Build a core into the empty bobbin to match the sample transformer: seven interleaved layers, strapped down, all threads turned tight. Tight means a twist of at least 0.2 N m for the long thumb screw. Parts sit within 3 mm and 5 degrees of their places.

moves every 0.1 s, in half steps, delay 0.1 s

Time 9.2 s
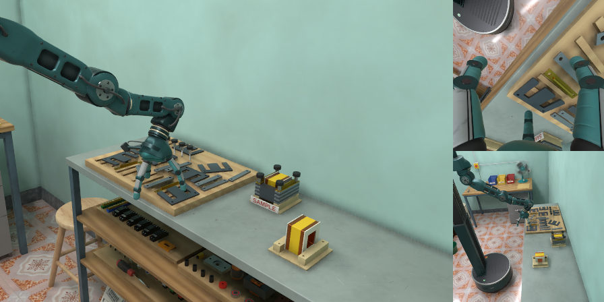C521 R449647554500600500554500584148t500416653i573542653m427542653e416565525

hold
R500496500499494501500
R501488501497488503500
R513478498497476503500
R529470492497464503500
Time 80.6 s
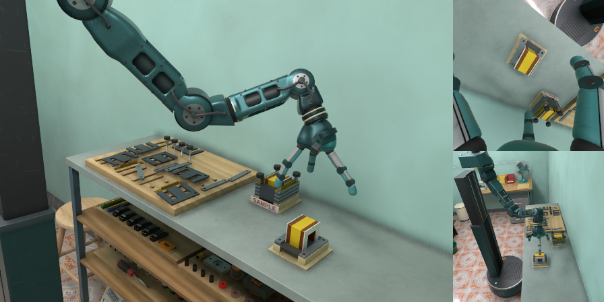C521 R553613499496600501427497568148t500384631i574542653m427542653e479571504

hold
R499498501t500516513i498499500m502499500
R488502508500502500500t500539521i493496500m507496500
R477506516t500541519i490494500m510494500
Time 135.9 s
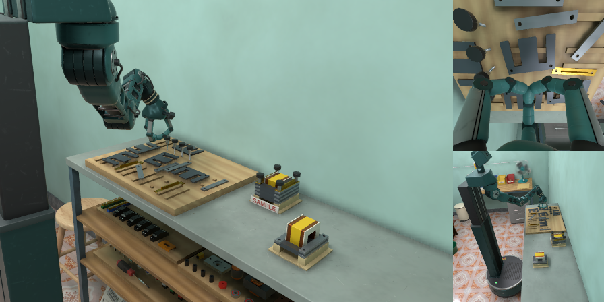C521 R437641636500600500404500472000t500489633i510506634m499500633e420595566

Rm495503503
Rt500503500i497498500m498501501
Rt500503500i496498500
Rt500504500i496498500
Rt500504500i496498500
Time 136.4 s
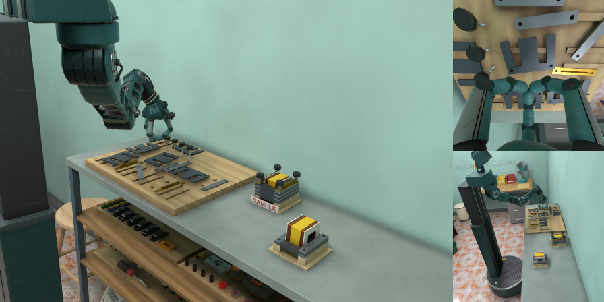C521 R437641636500600500404500472001t500490637i509505637m495503637e420595566

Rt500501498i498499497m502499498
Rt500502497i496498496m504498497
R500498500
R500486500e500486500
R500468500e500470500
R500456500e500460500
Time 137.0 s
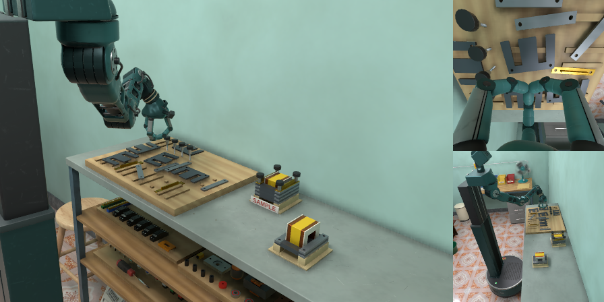C521 R437639636500600500404500472000t500491636i508504637m495503636e420594566

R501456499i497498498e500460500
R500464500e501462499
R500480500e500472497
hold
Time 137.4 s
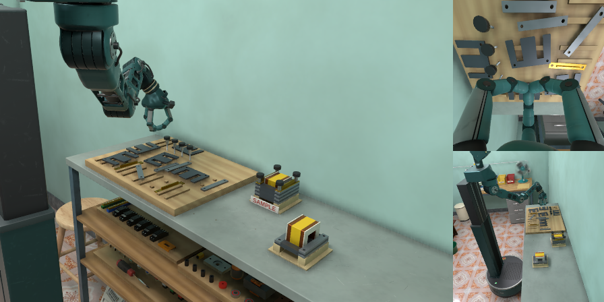C521 R437630636500600500404500472000t500491636i508504637m495503636e421586566

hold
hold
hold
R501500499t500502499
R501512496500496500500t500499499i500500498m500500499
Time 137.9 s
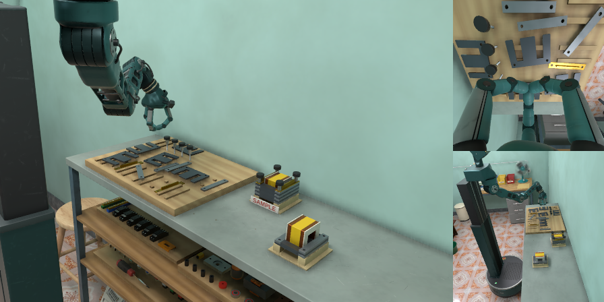C521 R437630636500600500404500472000t500491636i508504637m495503636e420584566

R503528494500492500500t500488502i509505500m489506501
R504544490500486500500t500481500i519511500m479512500
R505554488500484500500t500479501i519511500m478513500
R505550488500486500500
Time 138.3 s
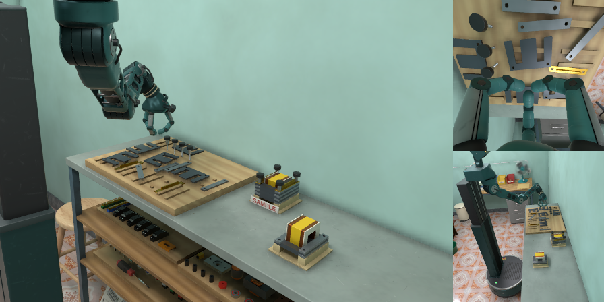C521 R437636635500600500406500466018t500480637i515509636m486508637e421587563

R505538491501490501500m493504500
R503520494503494500500i502501500
Rt500500499
Rt500501499
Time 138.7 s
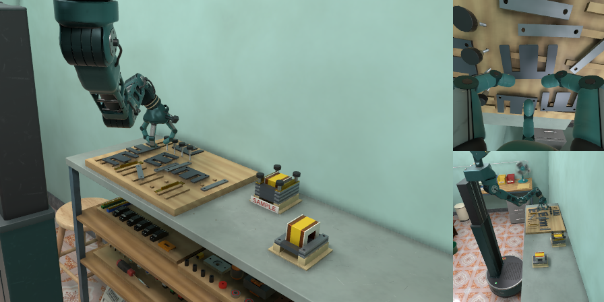C521 R438644633500600500409500459049t500467637i528516636m472516636e422592559

Rm501500500
hold
hold
R500500500
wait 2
R500506500
R500516500
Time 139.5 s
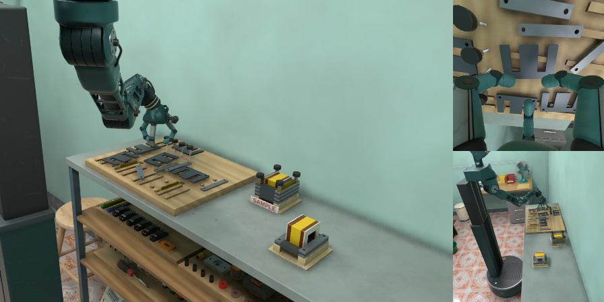C521 R438644633500600501409500459048t500468637i528516636m472516636e422592559

R500528500
R500536500
R500540500499500501500
R500540500
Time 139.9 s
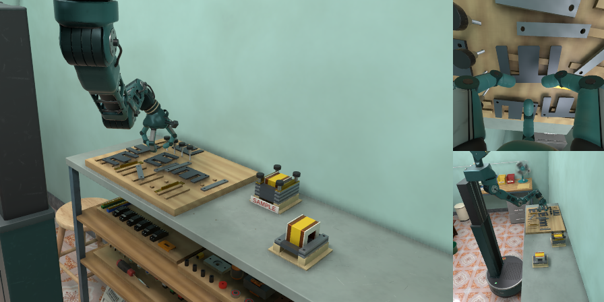C521 R438649633500600500409500459048t500468637i528516636m472516636e422592559

R500530500
R500522500
R500512500
R500506500
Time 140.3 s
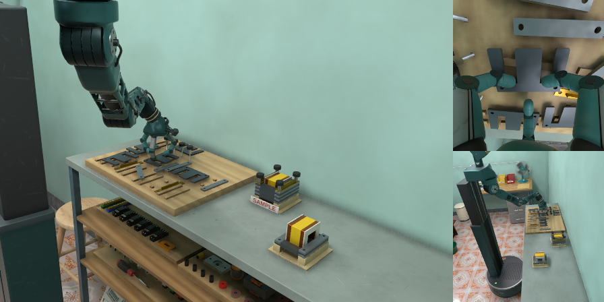C521 R438656633499600500409499459048t500468637i528516636m472516636e422591560

hold
hold
hold
Rt500504500i496498500m504498500
hold
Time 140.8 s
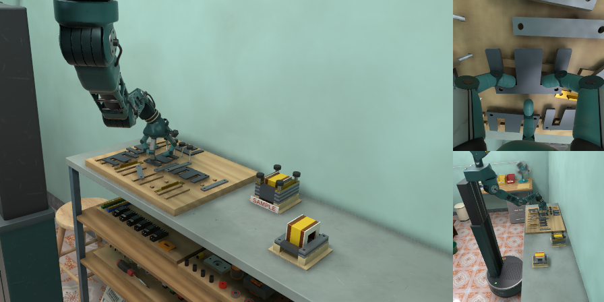C521 R438657633500600500409500459047t500468636i528516636m472516636e422591560

Ri496498500m504498500
Rt500501500i500500501m504498500
Rm504498501
Rm504498500
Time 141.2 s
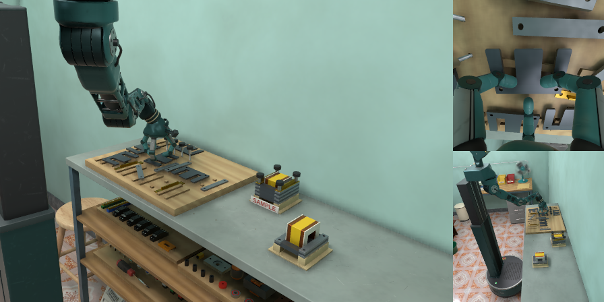C521 R438657633500600500409500459041t500470637i526515637m477514636e422591560

Ri500500499m504498500
Rm505497500
hold
Rm504497500
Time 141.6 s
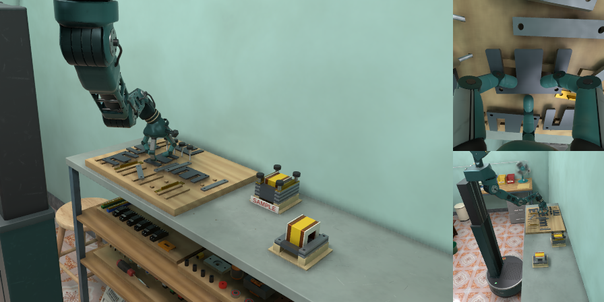C521 R438657633500600500409500459037t500470637i526515637m481511637e422591560

Rm505497500
hold
Rt500505498i495497498m504497497
Rt500512494i486492492m512493490
Rt500515492i483490490m515491487
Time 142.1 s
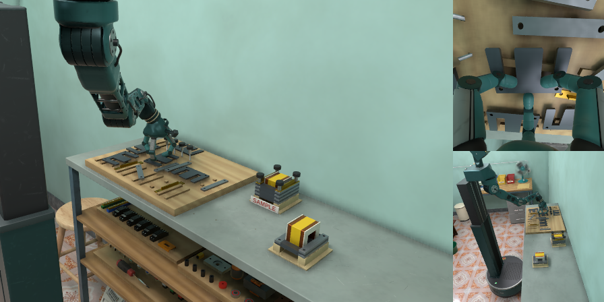C521 R438657633500600500409500459034t500470637i526515636m485508637e422591560

Rm514492488
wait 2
R500494500
R501484499
R508464494500508500500
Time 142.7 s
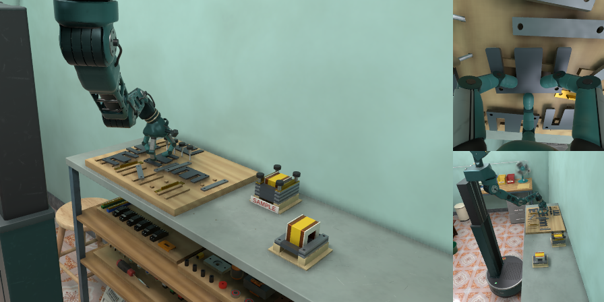C521 R438656632500600500409500459033t500471637i526515637m486508636e422591560

R521446487501518499500t500516490i481488487m516490487
R540432474504538498500t500518489i479487485m518489485
R560432462504558498500t500519487i477486483m520488482
R575440461506574500500i477486483
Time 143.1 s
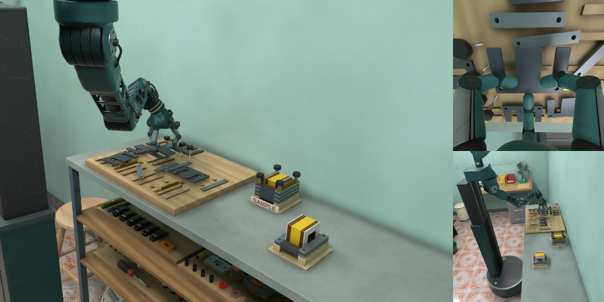C521 R444645629500600502402501478033t500471638i526515637m486508636e423593558

R584452469510582501500i477486483m520488483
R587468480514586499500i477486483m519488483
R586482490514586499500
R583494496516584501500
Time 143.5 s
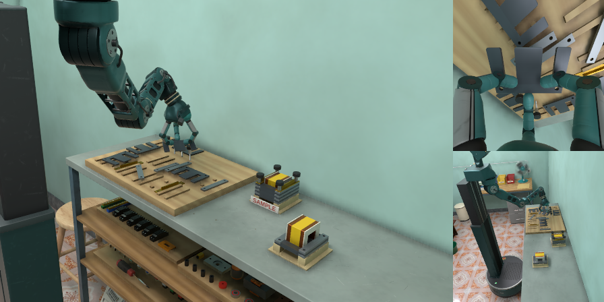C521 R462637623503599510407499537033t500471638i526515637m486508636e431591559

R583502498520584502500
R583508498521584503500
R583510496521582506500
R582510491523582508500
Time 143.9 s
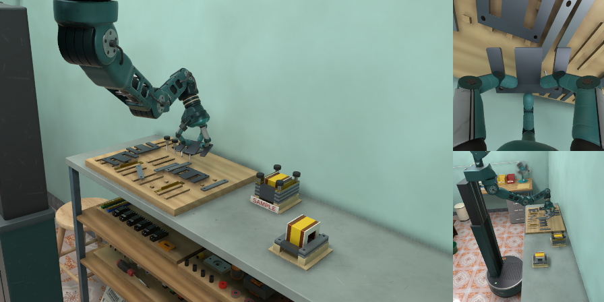C521 R479638623510597520446488584033t500471638i526515637m486508636e442584563

R579510489523582508500
R574508485523582510500i477486483m519488484
R574506479523582513500i478485483
R573504472523580513500i478485483
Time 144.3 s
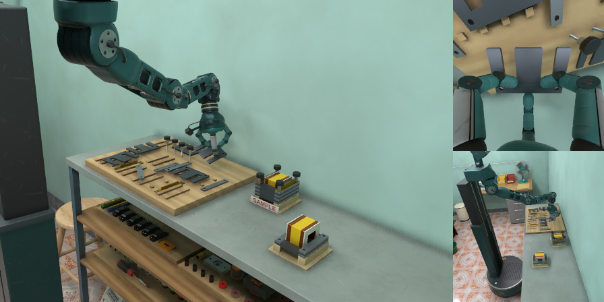C521 R496641621518594528504470595033t500471638i526515637m486508636e454577563

R570500466523580516500i478485483
R562496460523582516500i478485483
R559492454523582519500i478485483m519488484
R555490447522580520500i478485483m519488484
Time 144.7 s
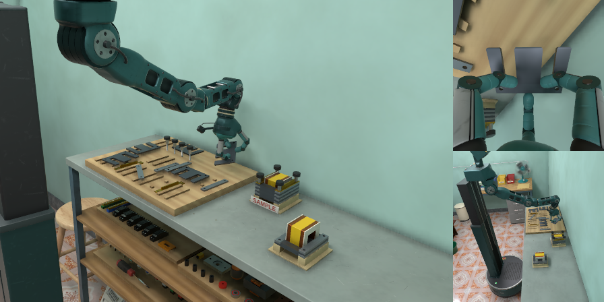C521 R511641613526592531560460569033t500471638i526515637m486508636e465576557

R553486443522580520500t500520486i478485483m519488484
R547484437521580522500i478485483
R544480435521580522500i478485483m519488485
R537476431518580522500i478485483m519488485
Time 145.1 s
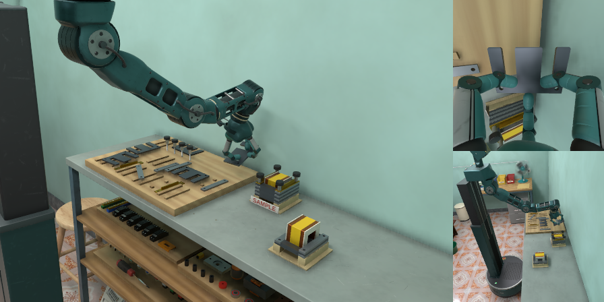C521 R522638601530591528592465515033t500471638i526515637m486508636e472583545

R533474427516582523500i478485483m519488485
R528472425516582523500i478485483m519488485
R526472423515582522500i478485483m518488485
R521472419512582522500i478485483m518488485
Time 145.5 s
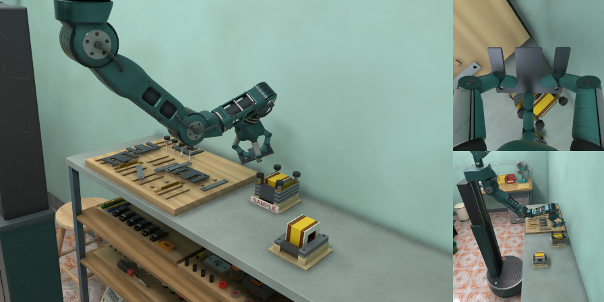C521 R529633585529593521588483456033t500471638i526515637m486508636e474591532

R517472417511582524500i478485483m518488485
R513472416509582522500i478485483m518488485
R510474416508582521500i478485483m518488485
R508480415506584520500i478485483m518488485
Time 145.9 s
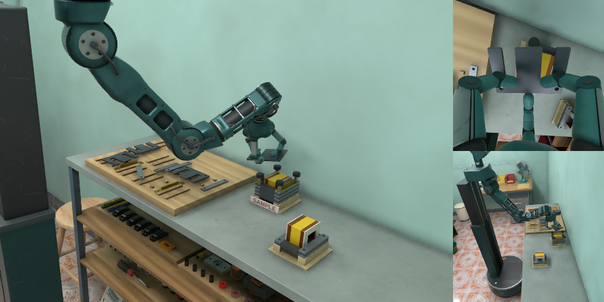C521 R532627567523596512548499412033t500471638i526515637m486508636e472597521

R505484415506584520500i478485483m518488485
R504492414505584518500i478484483
R503498415503584517500i478484483
R501508414501584514500i478484483m518488486
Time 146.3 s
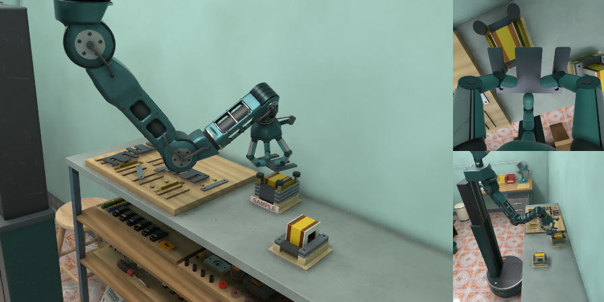C521 R534625549514599504487506401033t500471638i526515637m486508636e469602513

R501518414500584511500i478484483m518488486
R501532414502584510500i478484483m518488486
R501542416502584507500i478484482m518488485
R501554422500578506500i478484482m518488485
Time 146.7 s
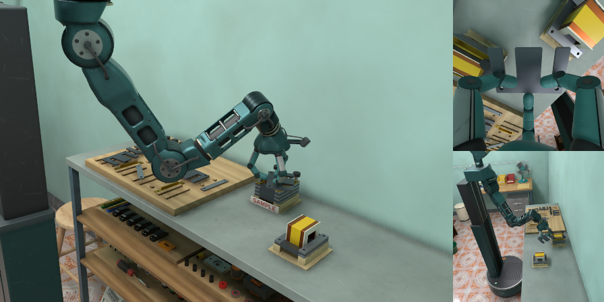C521 R534630530506600500430504428033t500471638i526515637m486508636e464607507

R500564432500570503500t500520485i478484482
R500572450499550501500i478484483m518488486
R499572472497530500500i478484482m518488486
R500558489497514500500i478484482m518488486
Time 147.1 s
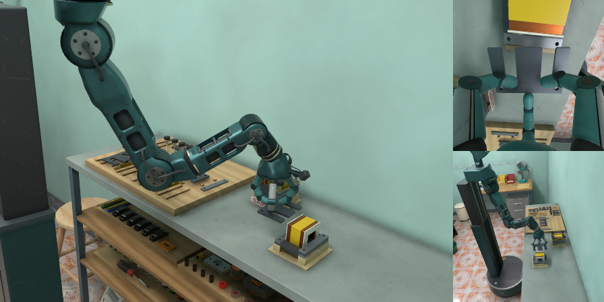C521 R534644517502600499406502466033t500471638i526515637m486508636e456611503

R500538497i478484482m518488486
R500518500i478484482m518488486
Ri478484482m518488486
Ri478484482m517488486
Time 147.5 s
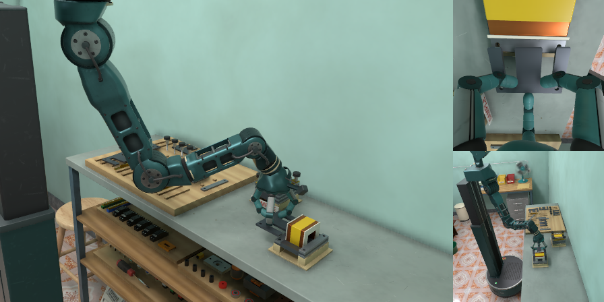C521 R534652516502600498405501469033t500471638i526515637m486508636e454612502

Ri478484482m517489486
Ri478484482m517489486
Ri478484483m517489487
Ri478484483m517489487
Ri478484482m517489487
Ri478484482m517489487
Ri478484482m517489487
Ri478484482m517489487
Ri478484482m517489487
R500500500500500497500i478484482m517489487
R501504499i478484482m517489487
R503508497498502496500i478484482m517489487
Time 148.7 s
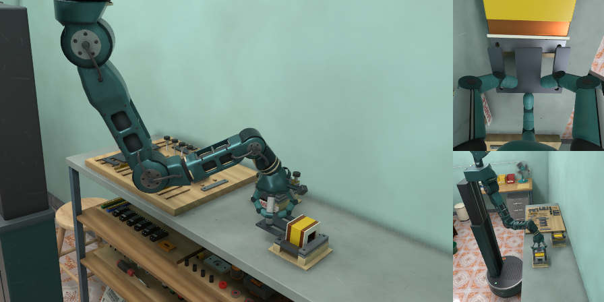C521 R534652516503600498405502469033t500471638i526515637m486508636e453612502

R506508497498502496500i478483482m517489487
R508508494500504497500i478483483m517489488
R511506491500504497500t500520484i478483482m516489488
R511502491i478483482m516489488
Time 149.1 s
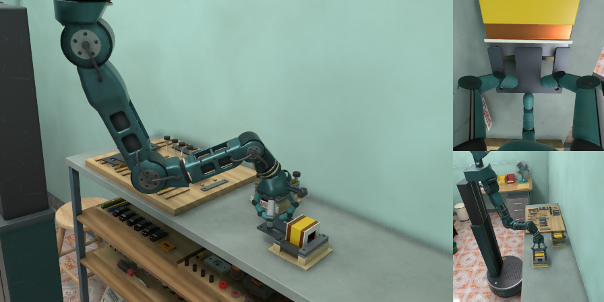C521 R535654516505600497404504471033t500471638i526515637m486508636e452613502

R508500494500502497500i478483482m516489488
R507498496i478483482m516489488
R503498497i479483482m516489488
Ri479483482m516489488
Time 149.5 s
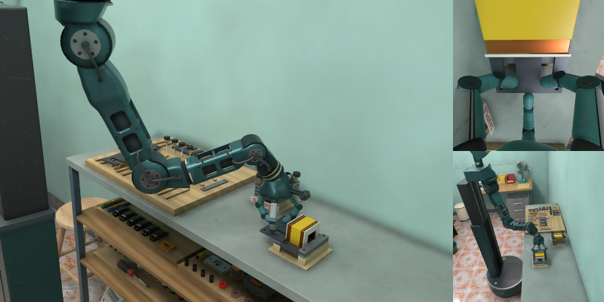C521 R538655514506600497404505472033t500471638i526515637m486508637e453612502

Ri479483482m516489488
Ri479483482m516489488
Ri479483482m516489488
R500498500i479483482m516489488
R503498497i479483482m516489488
R505498494i479483482m516489489
R508498491i479483482m516489489
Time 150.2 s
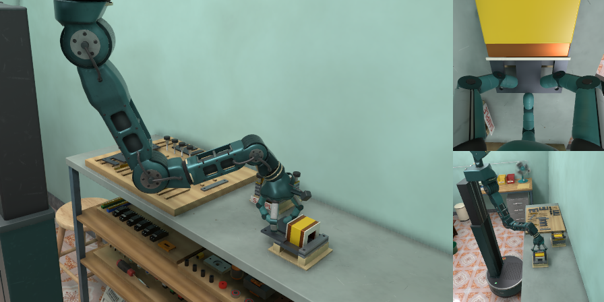C521 R538655514506600497404505472033t500471638i526515637m486508637e454612502

R512498487i479483482m516489489
R514496485i479483482m516489488
R515496487i479483482m516489488
R511498491i479483482m516489488
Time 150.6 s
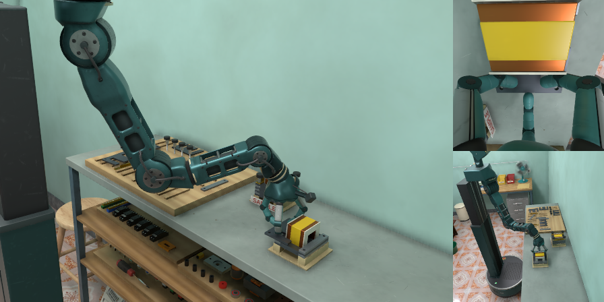C521 R541654511506600497404505472033t500471638i526515637m486508637e456611501

R507498493i479483482m516489488
Ri479483482m516489488
Ri479483482m516489488
Ri479483482m515489488
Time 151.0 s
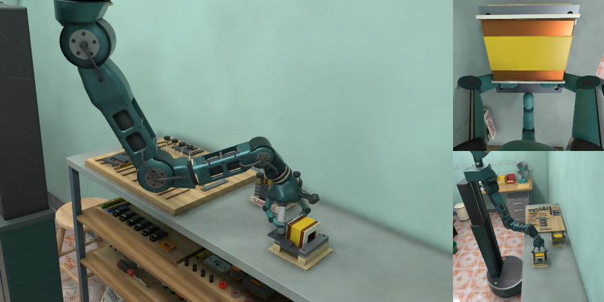C521 R542655510506600497404505472033t500471638i526515637m486508637e457611500

Ri479483482m515489489
R500500500t500516489i483487488m512492492
Rt500506497i494495497m504497498
Rt500499501i501500500m499500500
Rt500499501
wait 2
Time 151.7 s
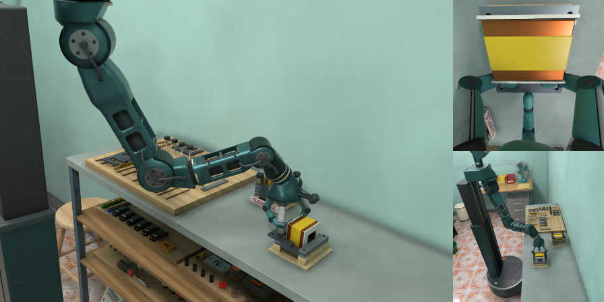C521 R542654510506600497404505472034t500471638i526515637m486508637e457611500

Rt500499498i499499500m495503500
Rm491505500
Rt500501498m490506500
R499498501t500502499
R499494501
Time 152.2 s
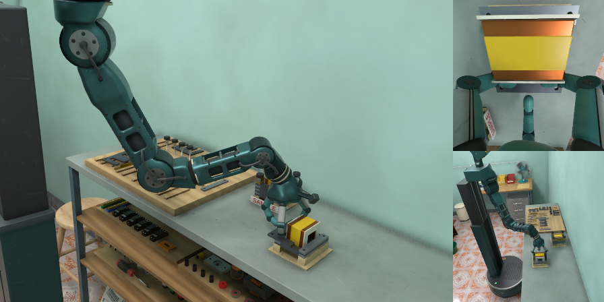C521 R542654510506600497404505472040t500470637i526515637m478513637e457611500

R497490503500500503500
R493488507502500504500i499499499
R485490513503500506500
R475494521503498506500m500500499
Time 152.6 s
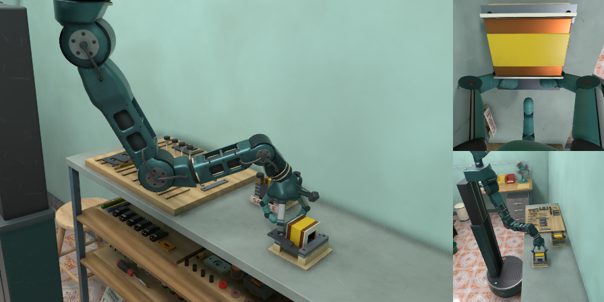C521 R541653510505600497404504472041t500472636i525515637m475515637e458610501

R471502525503496506500
R473508526503496506500
R479514519
R490516510
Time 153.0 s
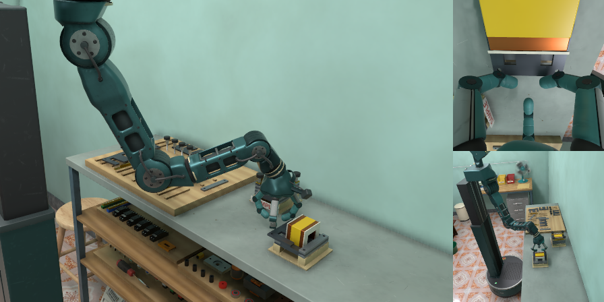C521 R536653515501600500405501470041t500472636i525514636m475515636e455611502

R501514499
R511510488500502500500
R519504482
R522500479500502500500t500499500
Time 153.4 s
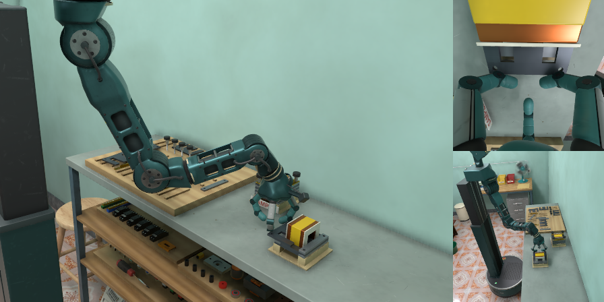C521 R535656516500600500404500471041t500472636i525514636m475515636e455612502

R522500479
R518504484t500499501i501501501
R511504488t500499501
R507504493
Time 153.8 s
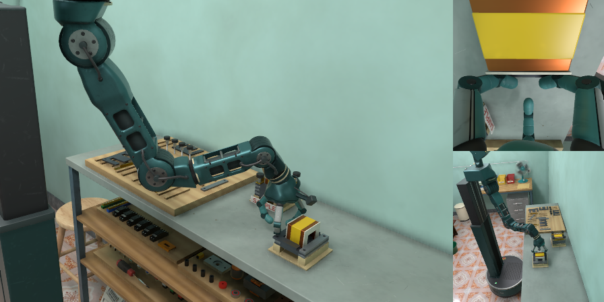C521 R540655512500600500404500471040t500472636i524514636m475515636e458610501

R504504496
hold
Rt500498501i502501502
hold
Rt500497501i503502502m499500500
R499502501t500492505i509505507m494503505
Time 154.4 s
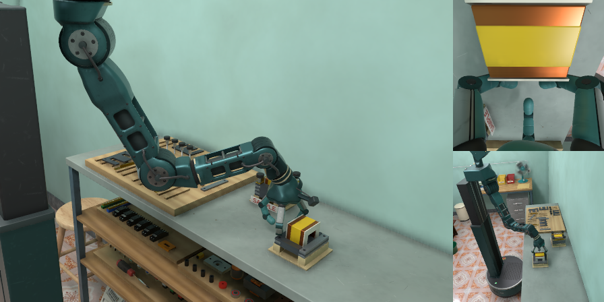C521 R541655511501600500404501471040t500471636i524514636m475515636e459610500

R497500503t500485511i517510514m490506512
R493492504t500479516i520512517m489506514
R490482505t500477512i524514513m488507510
R486472512500496503500t500477505i530517506m485509506
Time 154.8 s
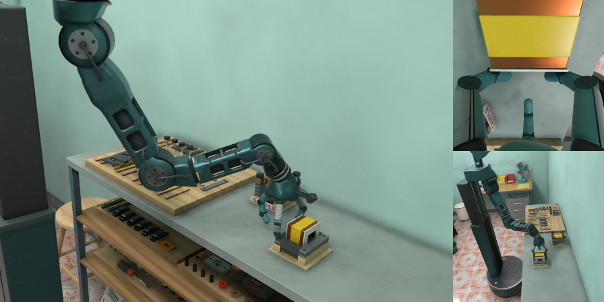C521 R539653513501600500404500471070t500455650i538522651m463521649e458610501

R478460523500488503500t500480499i529517498m483510502
R459458544500476500500t500485499i528516494m482510501
R439464563500466500500t500487500i511507497m483510500
R426474579499458501500t500486501m484509500
